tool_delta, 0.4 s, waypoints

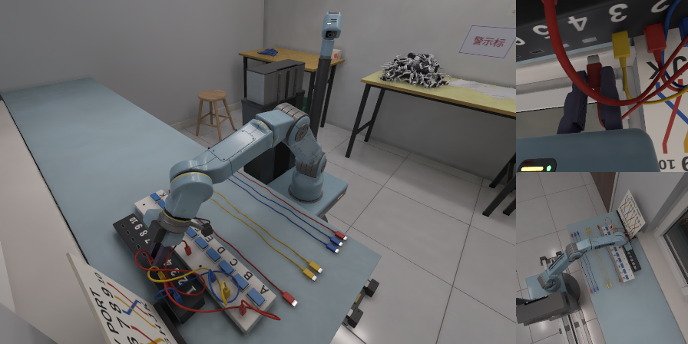R -217 473 297, -42 80 -43, 72 0 -70, 15. Base. Camera 555, 1 60 80, 100 -2 0

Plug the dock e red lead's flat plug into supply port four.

R509498510501499499485 B500500500
